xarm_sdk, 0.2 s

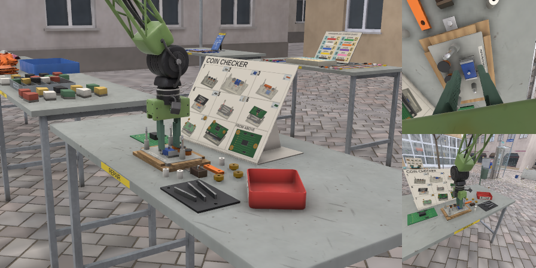R 855 64 892, 0 0 -100, -100 -1 0, 36. Base. Camera 264 -1069 1245, 51 83 -24, 85 -52 0
arm.set_servo_cartesian([855.4, 63.5, 891.7, -179.9, -0.1, -89.2])
arm.set_gripper_position(294)
base.move(0.0, 0.0, 0.0)

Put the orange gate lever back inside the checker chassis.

arm.set_servo_cartesian([858.6, 57.4, 920.0, -179.9, -0.1, -89.2])
